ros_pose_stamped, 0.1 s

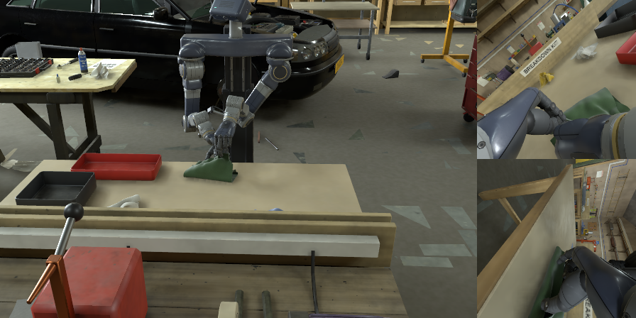R 455 -66 851, 69 -16 -70, 23 97 0, 53, tips 15 1 124, 15 93 125, 6 43 74, -10 40 66, -21 39 60. L 477 -47 921, 24 -7 -97, -93 25 -25, 0, tips 15 -45 124, 25 -45 124, 6 -50 126, -11 -43 56, -22 -42 51. Base. Camera 2278 143 1744, -90 -6 -43, -6 100 -1
right_pose: {position: {x: 0.4550, y: -0.0662, z: 0.8506}, orientation: {x: 0.109, y: 0.916, z: -0.044, w: 0.385}}
right_gripper: {position: 0.0528}
right_thumb: {thumb_x: 0.0153, thumb_y: 0.0007, thumb_z: 0.1244}
right_index: {index_x: 0.0149, index_y: 0.0935, index_z: 0.1254}
right_middle: {middle_x: 0.0058, middle_y: 0.0434, middle_z: 0.0742}
right_ring: {ring_x: -0.0099, ring_y: 0.0400, ring_z: 0.0662}
right_little: {little_x: -0.0210, little_y: 0.0388, little_z: 0.0599}
left_pose: {position: {x: 0.4772, y: -0.0466, z: 0.9210}, orientation: {x: -0.602, y: 0.788, z: -0.103, w: 0.077}}
left_gripper: {position: 0.0000}
left_thumb: {thumb_x: 0.0151, thumb_y: -0.0455, thumb_z: 0.1238}
left_index: {index_x: 0.0250, index_y: -0.0448, index_z: 0.1239}
left_middle: {middle_x: 0.0061, middle_y: -0.0501, middle_z: 0.1258}
left_ring: {ring_x: -0.0105, ring_y: -0.0428, ring_z: 0.0558}
left_little: {little_x: -0.0220, little_y: -0.0418, little_z: 0.0511}
base: {forward: 0.0000, left: 0.0000, turn_left: 0.000}

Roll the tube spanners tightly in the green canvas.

right_pose: {position: {x: 0.4542, y: -0.0655, z: 0.8510}, orientation: {x: 0.109, y: 0.916, z: -0.044, w: 0.383}}
right_thumb: {thumb_x: 0.0152, thumb_y: 0.0006, thumb_z: 0.1241}
right_index: {index_x: 0.0150, index_y: 0.0937, index_z: 0.1252}
right_middle: {middle_x: 0.0058, middle_y: 0.0434, middle_z: 0.0743}
right_ring: {ring_x: -0.0099, ring_y: 0.0400, ring_z: 0.0663}
right_little: {little_x: -0.0210, little_y: 0.0388, little_z: 0.0589}
left_pose: {position: {x: 0.4773, y: -0.0467, z: 0.9213}, orientation: {x: -0.601, y: 0.788, z: -0.103, w: 0.078}}
left_gripper: {position: 0.0004}
left_thumb: {thumb_x: 0.0183, thumb_y: -0.0712, thumb_z: 0.1108}
left_index: {index_x: 0.0191, index_y: -0.0350, index_z: 0.1190}
left_middle: {middle_x: 0.0047, middle_y: -0.0351, middle_z: 0.1169}
left_ring: {ring_x: -0.0107, ring_y: -0.0431, ring_z: 0.0553}
left_little: {little_x: -0.0213, little_y: -0.0410, little_z: 0.0515}
base: {forward: 0.0002, left: 0.0000, turn_left: 0.000}
